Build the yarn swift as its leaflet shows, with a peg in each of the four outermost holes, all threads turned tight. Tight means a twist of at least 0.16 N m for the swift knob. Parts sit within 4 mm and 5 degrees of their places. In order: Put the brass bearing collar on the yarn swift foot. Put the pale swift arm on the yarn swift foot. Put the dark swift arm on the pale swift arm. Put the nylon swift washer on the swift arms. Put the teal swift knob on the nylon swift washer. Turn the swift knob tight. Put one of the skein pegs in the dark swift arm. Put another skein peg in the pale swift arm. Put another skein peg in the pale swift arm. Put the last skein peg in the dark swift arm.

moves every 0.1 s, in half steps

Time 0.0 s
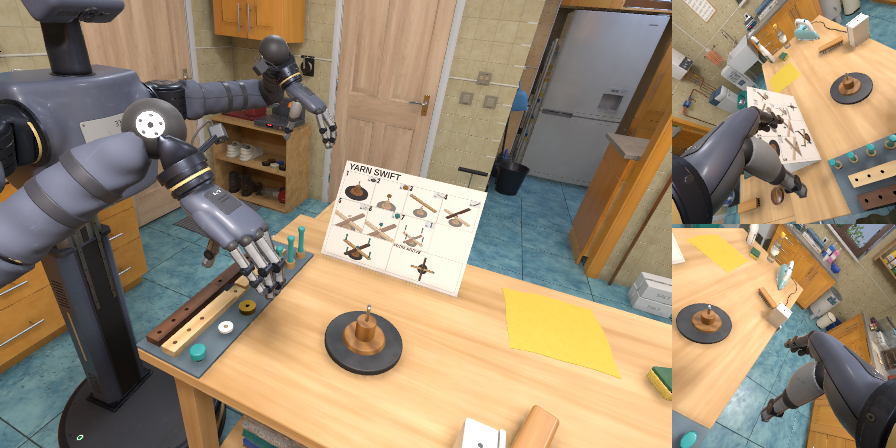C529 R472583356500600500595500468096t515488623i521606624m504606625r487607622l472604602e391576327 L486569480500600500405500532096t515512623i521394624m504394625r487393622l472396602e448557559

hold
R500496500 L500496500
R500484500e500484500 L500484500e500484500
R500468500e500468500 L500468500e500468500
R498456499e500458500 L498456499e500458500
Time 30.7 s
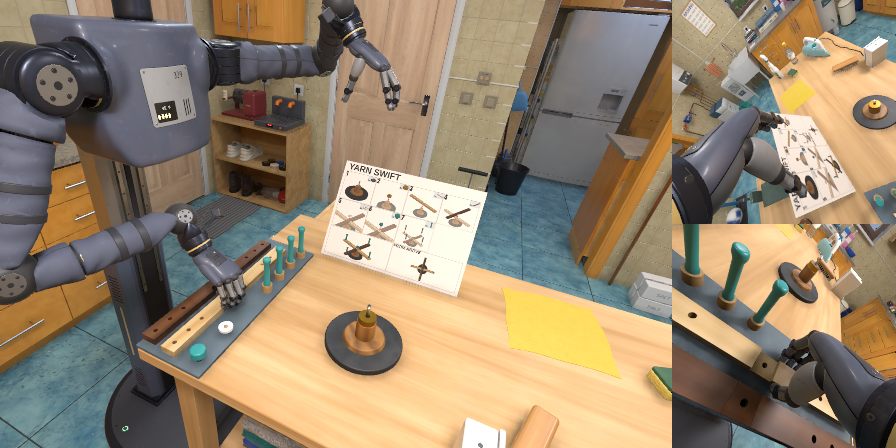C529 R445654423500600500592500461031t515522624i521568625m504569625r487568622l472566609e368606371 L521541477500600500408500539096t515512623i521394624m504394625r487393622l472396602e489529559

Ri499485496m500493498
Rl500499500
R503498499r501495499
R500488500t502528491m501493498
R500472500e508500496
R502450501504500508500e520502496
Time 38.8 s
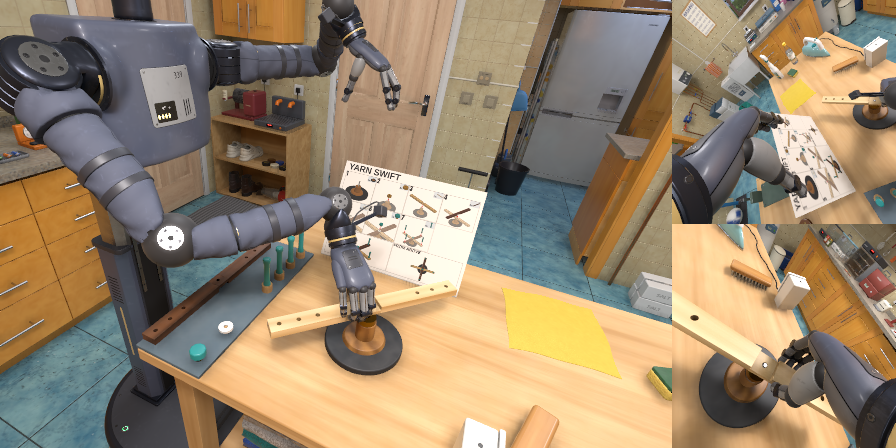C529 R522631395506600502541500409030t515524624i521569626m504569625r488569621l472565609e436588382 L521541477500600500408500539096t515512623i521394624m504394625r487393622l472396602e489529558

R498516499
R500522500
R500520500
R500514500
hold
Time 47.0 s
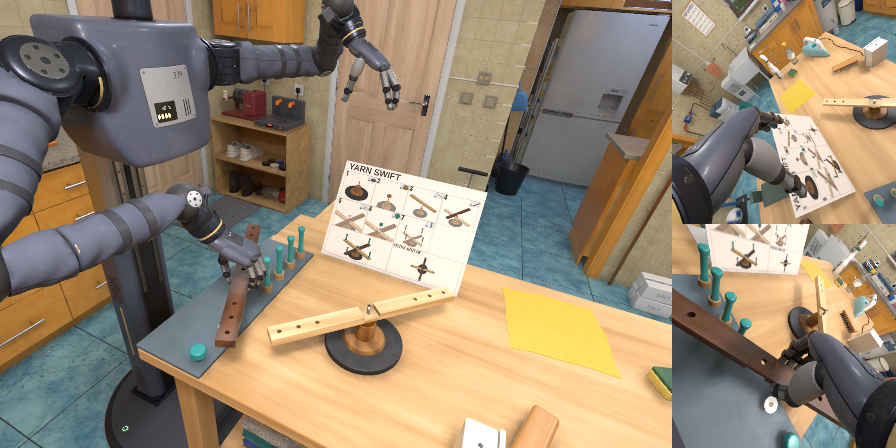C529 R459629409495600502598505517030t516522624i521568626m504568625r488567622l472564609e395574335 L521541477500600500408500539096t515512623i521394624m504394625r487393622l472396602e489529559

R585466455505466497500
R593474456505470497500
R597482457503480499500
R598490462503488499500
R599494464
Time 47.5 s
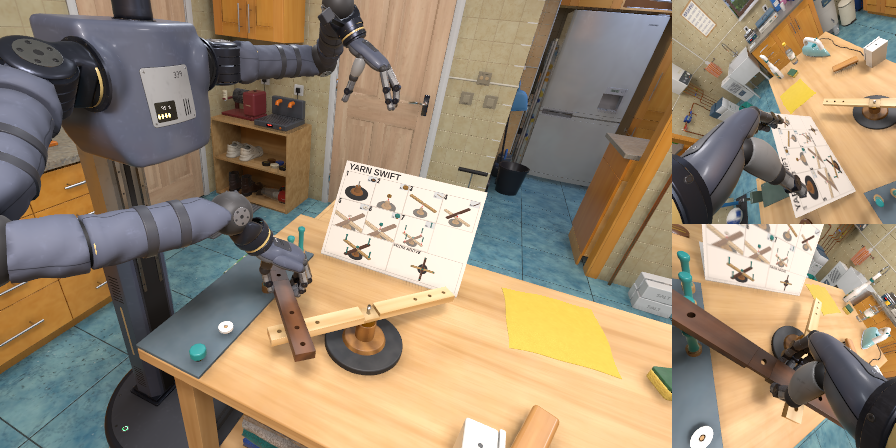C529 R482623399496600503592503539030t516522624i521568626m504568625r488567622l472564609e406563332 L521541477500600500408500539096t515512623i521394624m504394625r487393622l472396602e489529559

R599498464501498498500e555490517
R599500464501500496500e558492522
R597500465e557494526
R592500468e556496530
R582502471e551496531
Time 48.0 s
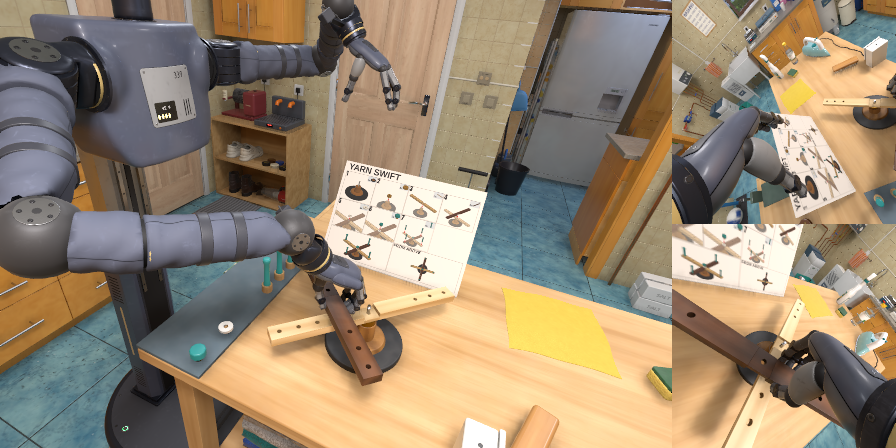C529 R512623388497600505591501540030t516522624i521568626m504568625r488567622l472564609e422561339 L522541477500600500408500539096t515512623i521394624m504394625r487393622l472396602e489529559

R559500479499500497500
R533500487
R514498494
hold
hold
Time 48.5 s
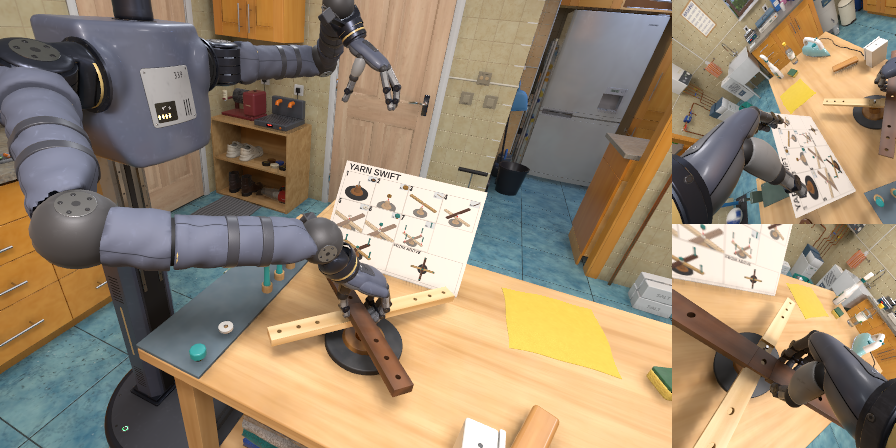C529 R521623385498600504591500540030t516522624i521568626m504568625r488567622l472564609e428561343 L521541477500600500408500539096t515512623i521394624m504394625r487393622l472396602e489529558

Rt499529491
hold
hold
hold
R515500507502500501500
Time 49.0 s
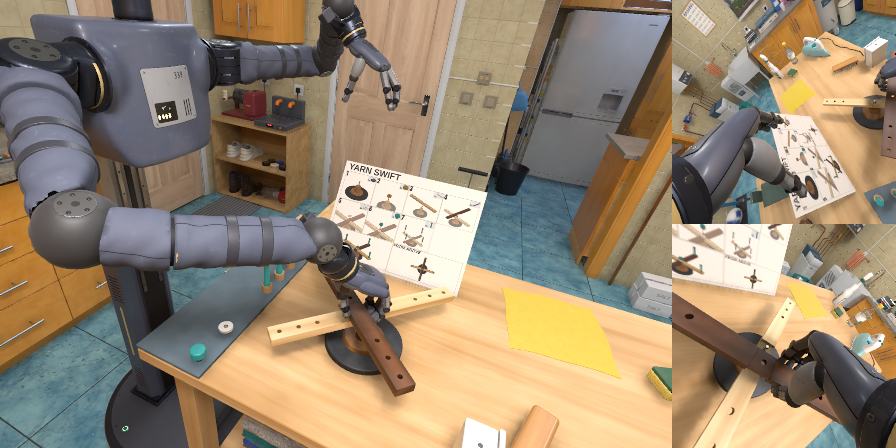C529 R521624385498600504591500540030t514522624i521568626m504568625r488567622l472564609e428561343 L522541477500600500408500539096t515512623i521394624m504394625r487393622l472396602e489529558

R531502514
R540504519503498499500
R540508519503496499500
R533514517
R524516512502498501500
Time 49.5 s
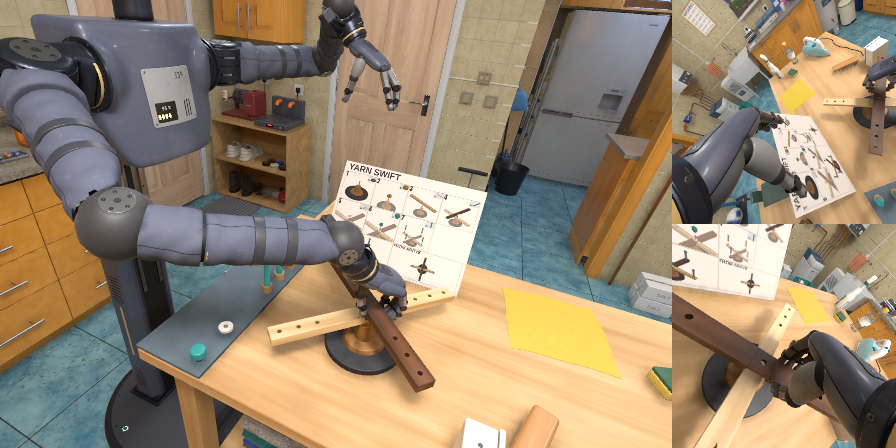C529 R530626390498600506591500542030t514522624i521568626m504568625r488568622l472564609e436563351 L522542477500600500408500539096t515512623i521394624m504394625r487393622l472396602e489529558

R513516504
R506514502
hold
hold
hold
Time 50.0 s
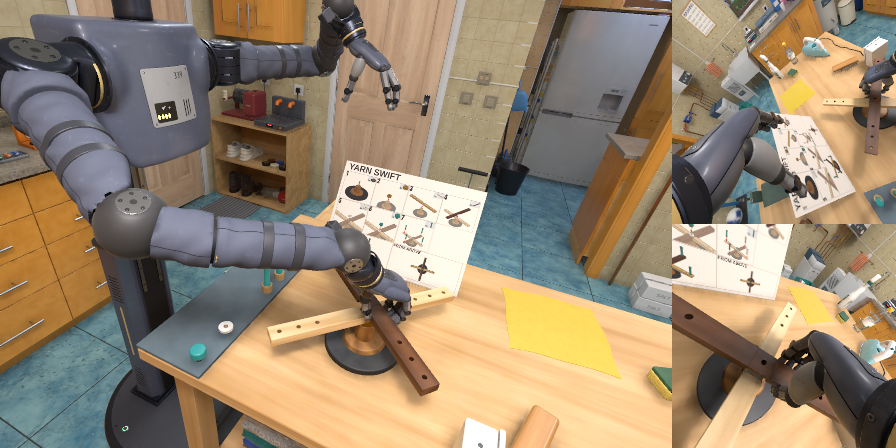C529 R532629390498600506590499543030t514522624i521568626m504568625r488568622l472564609e438564354 L522541477500600500408500539096t515512623i521394624m504394625r487393622l472396602e489529558

hold
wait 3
R500500500
R500500500498502499500
R499500502t502529491m501494499r500495498
R500500500500502500500
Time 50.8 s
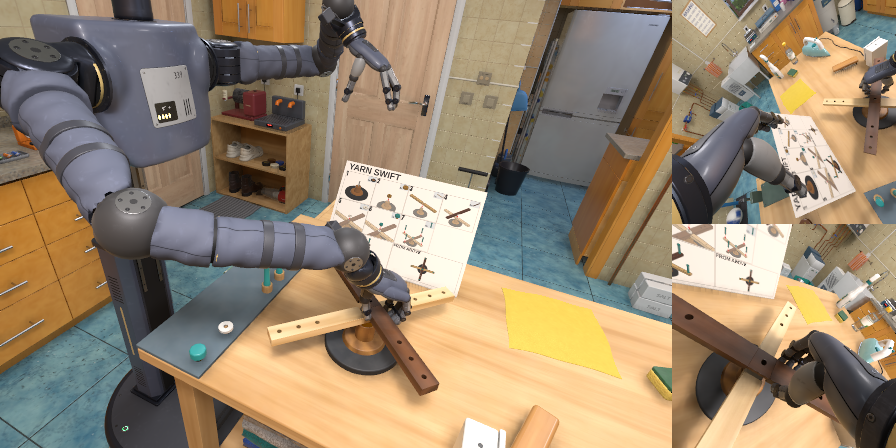C529 R532629390498600505591499542030t514523624i521568626m504568625r487568622l472564609e438564354 L522541477500600500408500539096t515512623i521394624m504394625r487393622l472396602e489529558

R500506500
R499510502
R499510502
R500508500
R500506500
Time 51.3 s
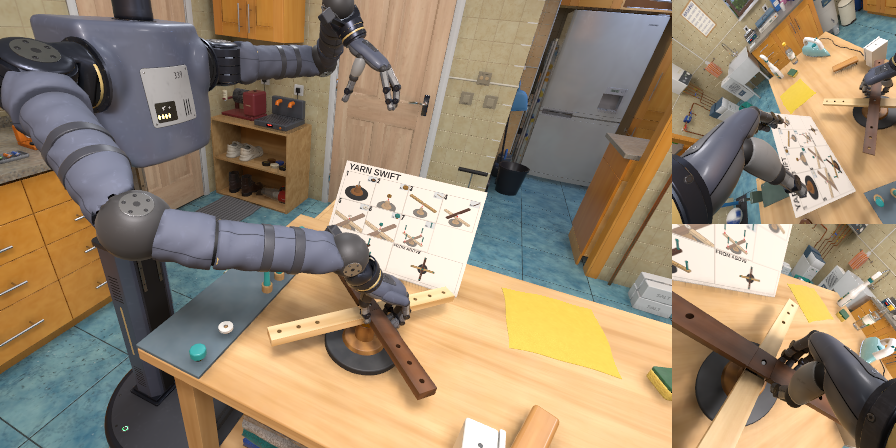C529 R532632390498600506591500541030t515523624i521568626m505568626r487567621l472564609e438566355 L522541477500600500408500539096t515512623i521394624m504394625r487393622l472396602e489529558

R498504499
R498502499
R500502500
hold
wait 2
R498498499
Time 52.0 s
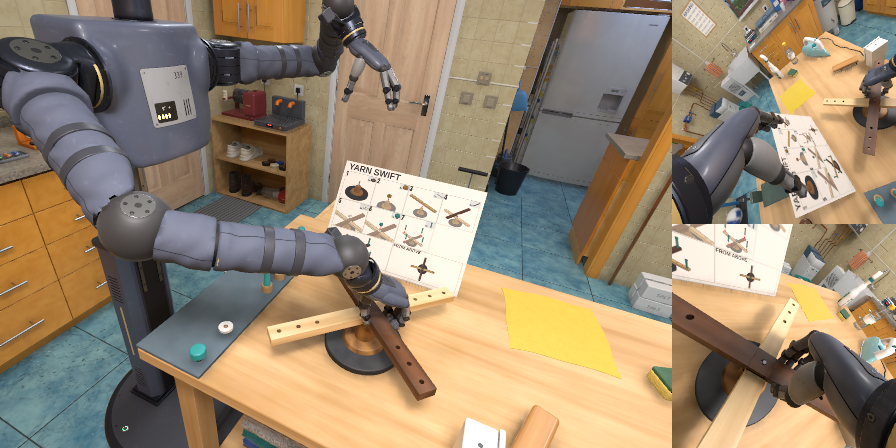C529 R533633390498600506591499541030t515522624i521568626m505568626r487567621l472564609e438566356 L522541477500600500408500539096t515512623i521394624m504394625r487393622l472396602e489529558

hold
hold
hold
R500502500
R500506500
R499510502
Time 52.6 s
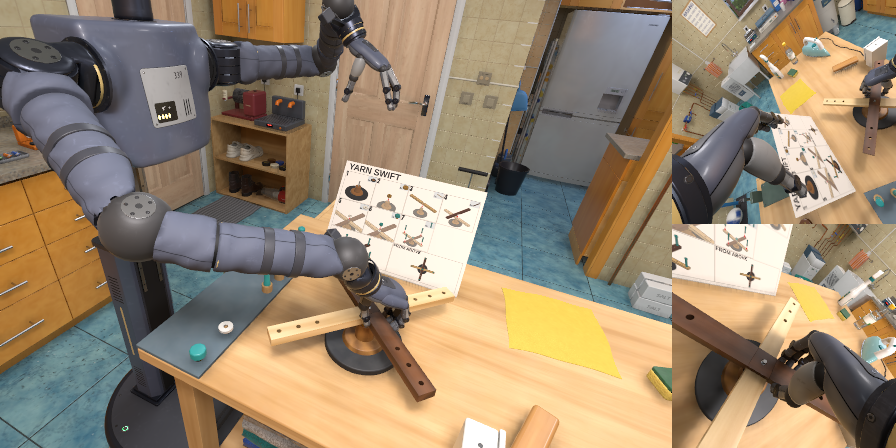C529 R533634390498600506591500541030t515522624i521568626m505568626r487567621l472564609e438567356 L522541477500600500408500539096t515512623i521394624m504394625r487393622l472396602e489529558

R497512501
R497508501
R500502500
hold
Ri499482494m500494498r501496499
hold
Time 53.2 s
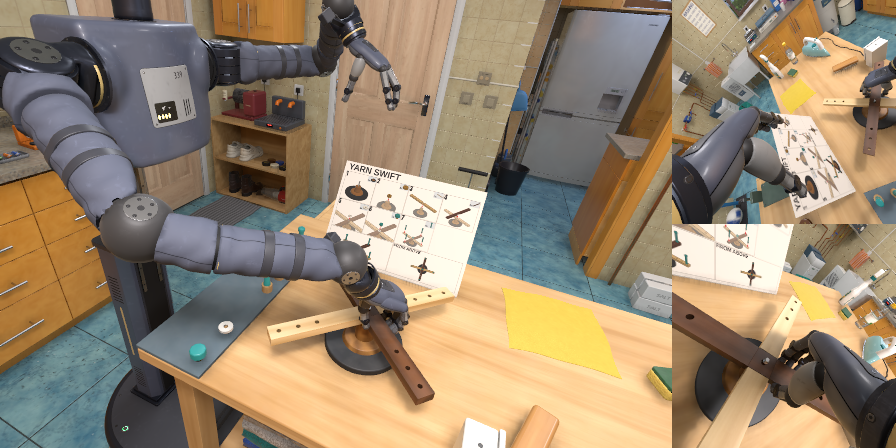C529 R532636390498600506591500541030t515522624i520568626m505568626r487567621l472564609e438568357 L521541477500600500408500539096t515512623i521394624m504394625r487393622l472396602e489529558

hold
R500500500t500515497i500491498m500497499r500498500
Rt500501500i501500500m501500500r499500500
Rt500499500i500502500m500502500r500501500l500502500
Rt500498500i500503500m500503500r500503500l500503500
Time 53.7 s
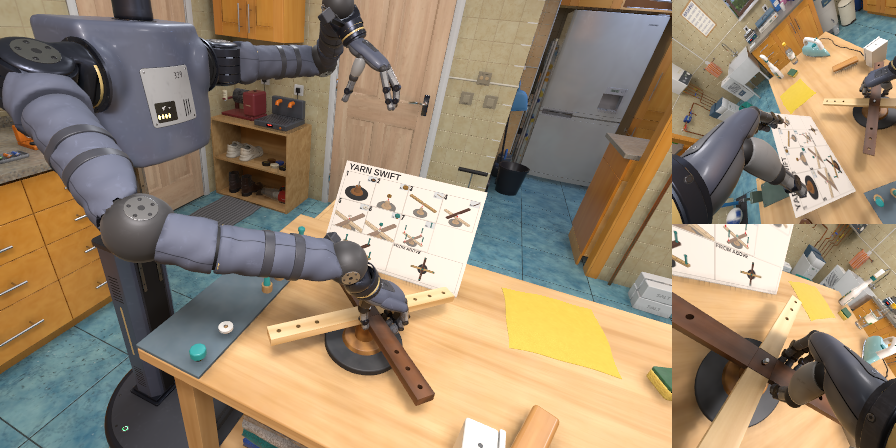C529 R533636390498600506591499541034t515520625i521570626m505569626r487569621l472565610e438568357 L521541477500600500408500539096t515512623i521394624m504394625r487393622l472396602e489529558

Rt500497500i500504500m500504500r500504500l500505500
Rt500493500i500508500m500507500r500508500l500511500
Ri500508500m500508500r500508500l500513500
Rt500497500l500511500
Rm499502500
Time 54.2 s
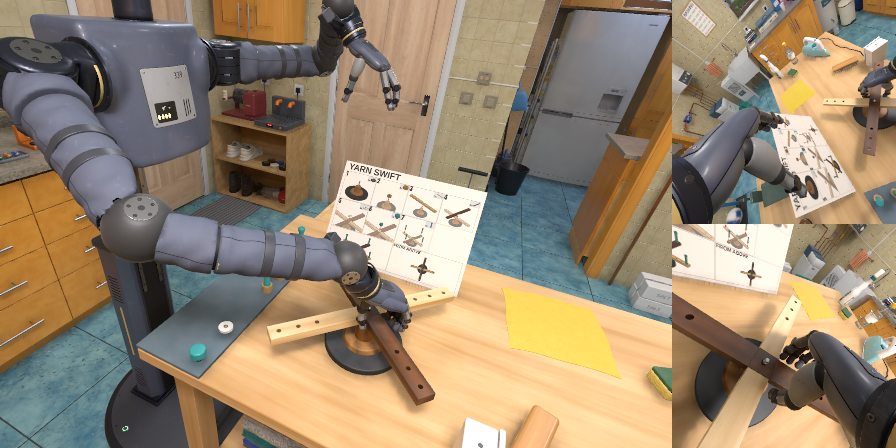C529 R533636390498600506591499541050t515514625i520579626m504579626r487578621l472580610e438568357 L521541477500600500408500539096t515512623i521394624m504394625r487393622l472396602e489529558

Rr500501500
R498494499
R498482499t500501500
R500470500
R500462500i501499500
R498470499e500482487
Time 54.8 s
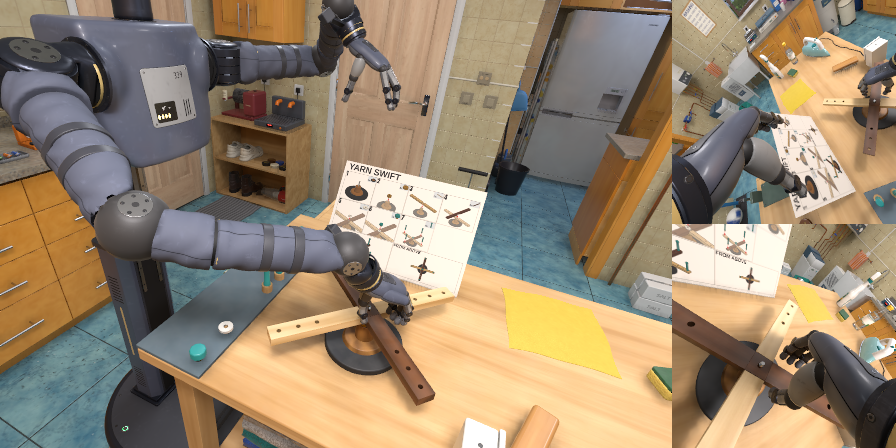C529 R532630390498600506591499541048t515515625i521579626m504578626r487578621l472581610e438565355 L521541477500600500408500539096t515512623i521394624m504394625r487393622l472396602e489529558

R500484500e500488494
Re501494498
hold
hold
Rt500499500i499502500m500499499
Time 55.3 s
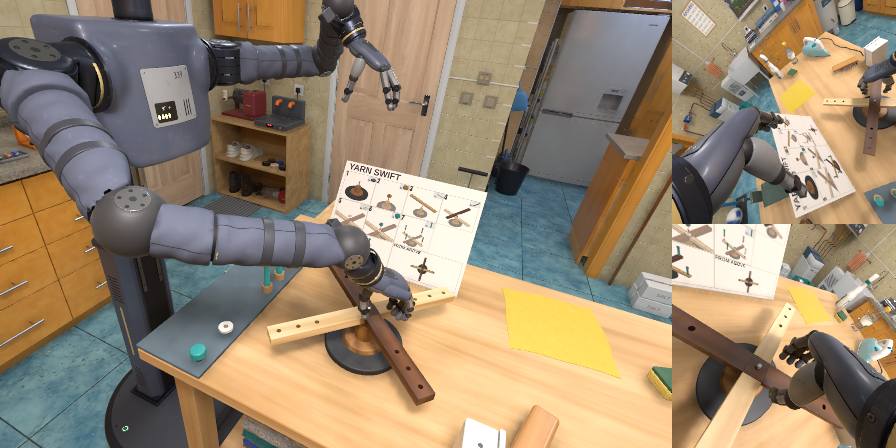C529 R532628390498600506591499541048t515515625i521578626m504578626r487578621l472581610e438563354 L522541477500600500408500539096t515512623i521394624m504394625r487393622l472396602e489529558

Rt500493501i498508501m500490495r500495498l500499500
Rt500484501i496518500m501474480r501478488l503484497
Rt500477499i495522498m502468461r502465468l506464482
Rt501479498i496519497m502478457r503468455l506460461
Rm501491470r502484459l503476456
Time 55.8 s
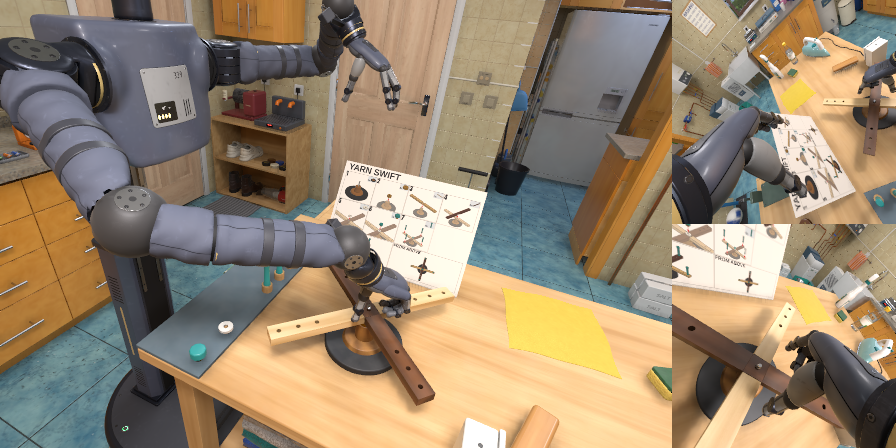C529 R532628390498600506591499541068t515491624i516603624m506544582r490541583l479540582e438563354 L521541477500600500408500539096t515512623i521394624m504394625r487393622l472396602e489529558

Rm501498490l501494469
Rm500499496
Rr500500497l501501496
hold
Rl500500499
Rl500500499
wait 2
R497500501t499503501i499497501
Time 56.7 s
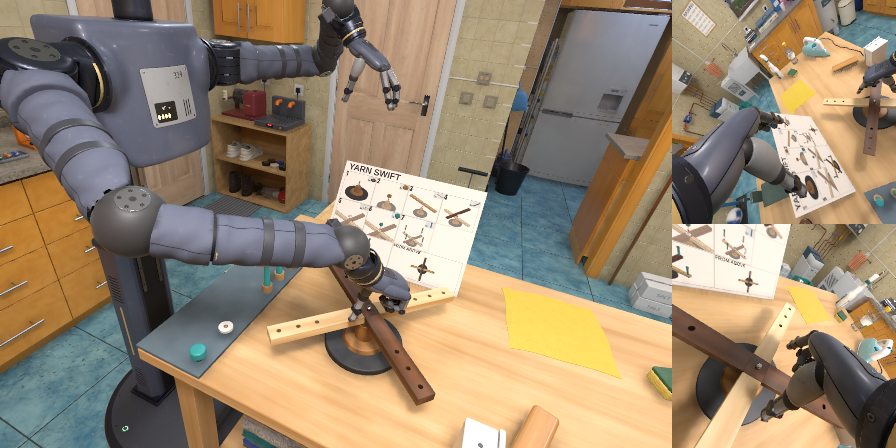C529 R532628390498600506591499541072t516488623i516605624m506543575r490540566l479539560e438563354 L521541477500600500408500539096t515512623i521394624m504394625r487393622l472396602e489529558

R487496502501500498500t499514502i499486502
R470494503501500496500t500516501i500484500
R441492507501500496500t500513499
R417492510501500496500t500508494i500490488
R400496511t500509489i501488483
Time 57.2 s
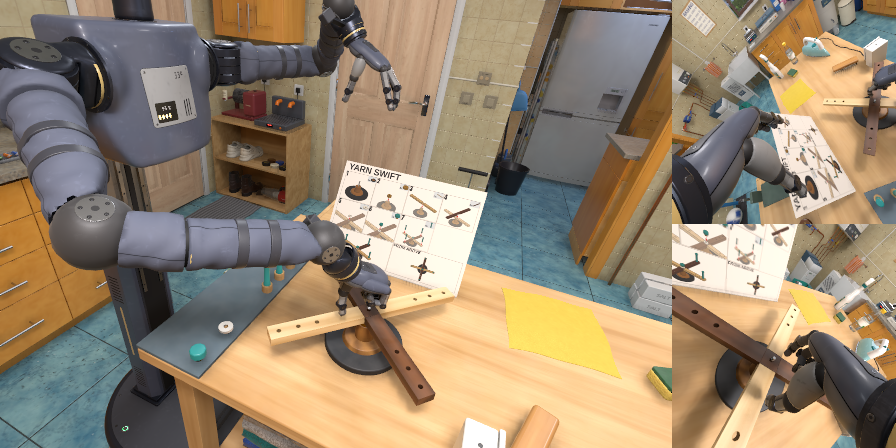C529 R521627392501600506591496541045t515505623i515587622m506543575r490540566l479539560e428564345 L522541477500600500408500539096t515512623i521394624m504394625r487393622l472396602e489529558

R393506513498498499500t501510484i501490485
R393520515497496501500t501510487i501497493
R395528513497496503500t500504492i500498498e434506469
R398536510497498503500t500503497e434508475
R401540509497498501500t500502499i501495499m500500499r500500499e433514481
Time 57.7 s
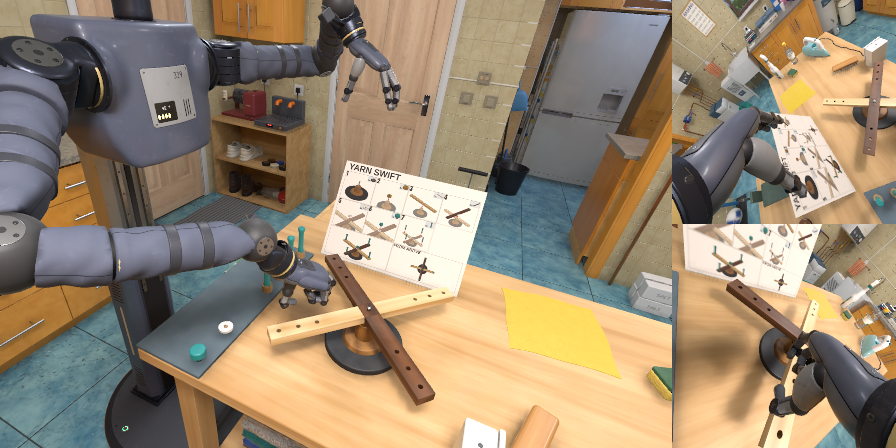C529 R492632395501600504590497543028t516517607i516576608m506543575r490540566l479539560e409566334 L522541477500600500408500539096t515512623i521394624m504394625r487393622l472396602e489529559

R399544508497496501500t500501500i500499500e431516485
R400544506497496501500e430514489
R400544506497498501500e429512492
R401544507497498501500
R408542507497498501500
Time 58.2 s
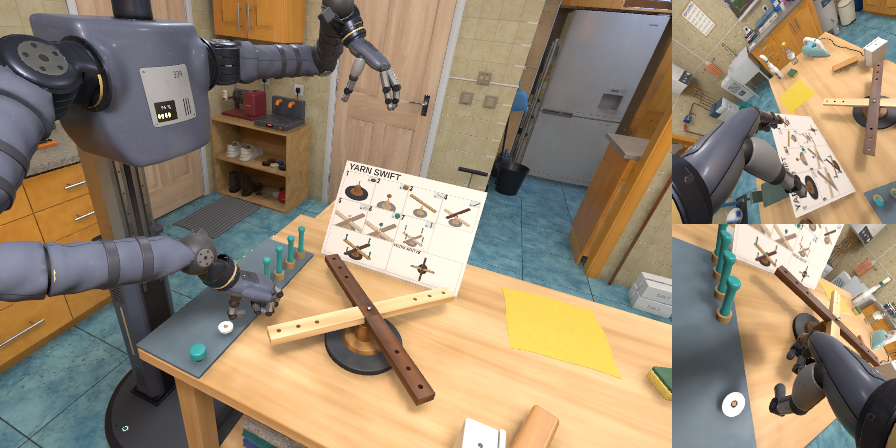C529 R465644396500600501589499545026t516518607i516575608m506543574r490540566l479539559e389570331 L521541477500600500408500539096t515512623i521394624m504394625r487393622l472396602e489529559

R419538504
R441528502
R461518503498498499500m500500501
R483508501
R496502501499500502500
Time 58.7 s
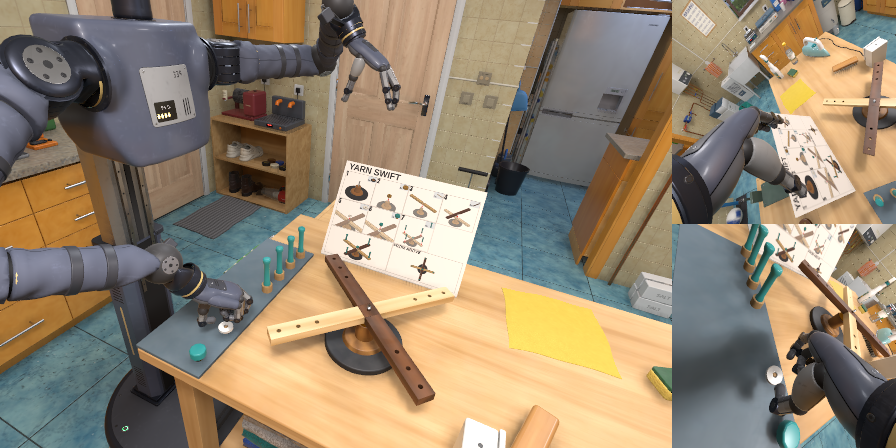C529 R451650397501600500589499546026t516518607i516575608m506543574r490540566l479539559e378571332 L521541477500600500408500539096t515512623i521394624m504394625r487393622l472396602e489529559

hold
hold
hold
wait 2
R500508500
R500516500
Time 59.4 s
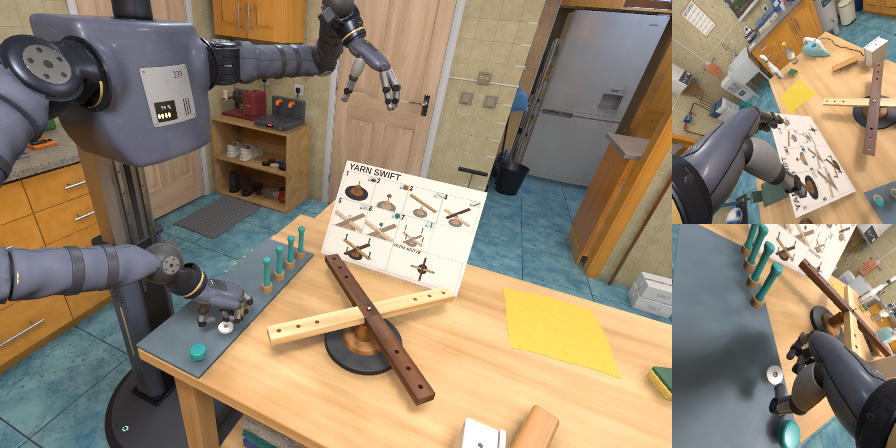C529 R451651397500600500589500546026t516518607i516575608m506543575r490540566l479539559e379571332 L521541477500600500408500539096t515512623i521394624m504394625r487393622l472396602e489529559

R500524500
R500528500
R500526500
R500520500
hold
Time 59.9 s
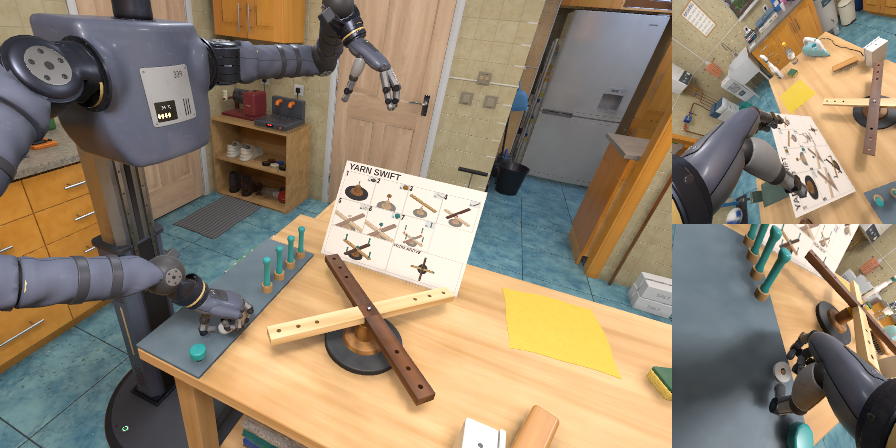C529 R451657397500600500589500546026t516518607i516575608m506543575r490540566l479539559e379574334 L521541477500600500408500539096t515512623i521394624m504394625r487393622l472396602e489529559

hold
hold
Rt501505500i501495500
hold
Ri501495500
Ri500495500
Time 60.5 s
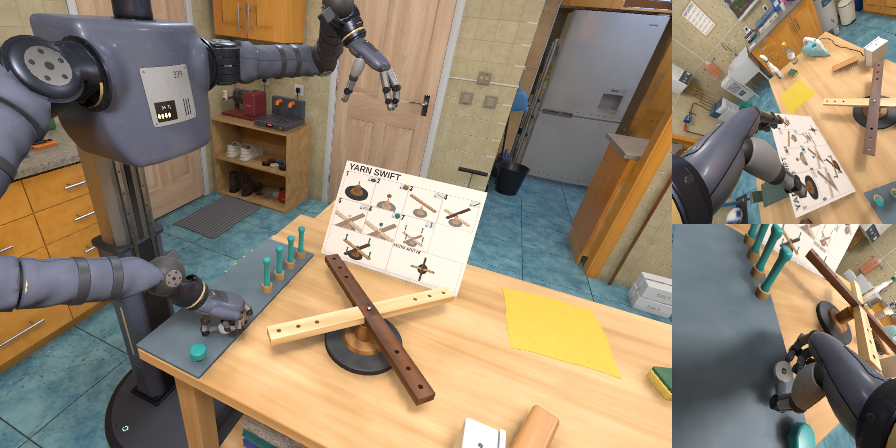C529 R451658397500600500589500546019t517522607i517570607m506543575r490540566l479539559e379574334 L521541477500600500408500539096t515512623i521394624m504394625r487393622l472396602e489529559

Ri500495500
Rt499498500i500495500
Rt499499500i500499500
Rt500502499i500499499m500500498l500500499
Rt500505499i500498499m500500497r500500497l500500497
